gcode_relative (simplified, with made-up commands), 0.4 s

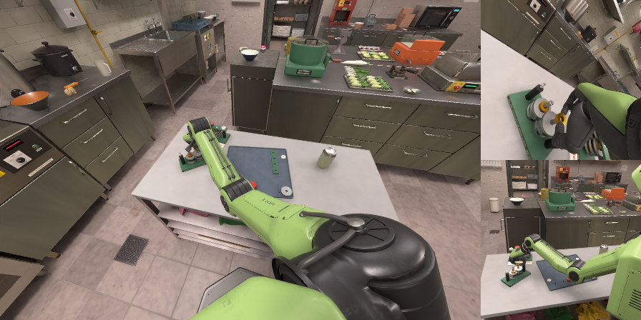R 711 -118 83, 10 -22 -97, 91 42 0, 9, tips 18 30 107, 18 63 108, 6 45 63, -10 43 56. Head -28 49. Camera 119 -37 633, 58 -31 -75, -48 -88 0

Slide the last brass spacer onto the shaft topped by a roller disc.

G91 G1 X0.9 Y-0.4 Z-4.3 A0.0 B0.0 C0.0 S0.0
